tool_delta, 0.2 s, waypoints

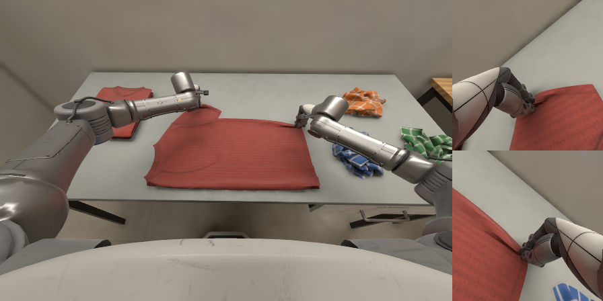R 347 617 538, 0 100 0, 1 0 100, 0, tips 18 45 134, 26 54 136, 6 50 134, -11 51 132. L -150 617 675, 0 100 0, -1 0 -100, 0, tips 16 -39 136, 25 -54 136, 7 -55 136, -12 -51 131. Base. Head 0 57. Camera 1435, 0 84 54, 100 0 0

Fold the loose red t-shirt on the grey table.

R500500501500500500501t506543474i491474486m499488493r500500500 L499501504500500500500t504469489i496515494m499506496r500500500 B500500500
